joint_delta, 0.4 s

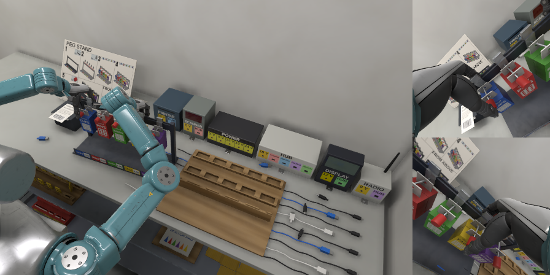R joints 100 15 -57 84 47 -101 52, 634 -76 205, 5 0 -100, 100 0 5, 76, tips 15 -4 125, 22 87 126, 5 88 125. L joints 118 35 -83 91 70 -83 57, 630 159 206, 5 0 -100, -100 -1 -5, 79, tips 15 4 125, 20 -94 128, 4 -88 125. Torso joints 201. Base. Camera -59 -583 948, 68 23 -70, 36 -93 5

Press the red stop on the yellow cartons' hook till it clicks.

R498503501509498499504485t503554494i498467494m500483497 L499503499509493504504486t504443492i500525501m500516498 B500500500
